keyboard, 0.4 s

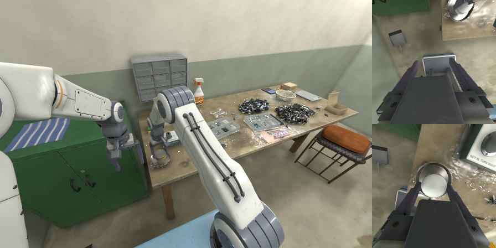R -154 637 534, -4 100 5, 81 0 59, 67. L -222 462 332, 0 100 0, 93 0 37, 80. Camera 1472, 0 62 79, 100 0 0

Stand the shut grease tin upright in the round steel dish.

R> f17 x10
